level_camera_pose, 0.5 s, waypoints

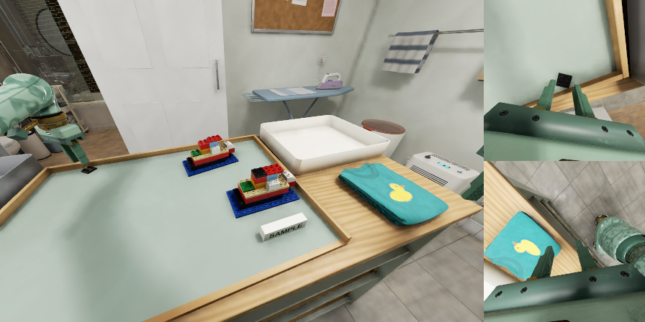R 442 231 192, 1 100 0, -19 0 -98, 42. L -543 304 445, 1 100 0, -96 1 29, 34. Base. Head 20 35. Camera 369, 0 57 82, 100 0 0
R610558298501600500481500402042 L364576361501600500404501529034 B500500500 E500500

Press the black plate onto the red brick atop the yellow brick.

R611558298 L365577362500600500404500529034
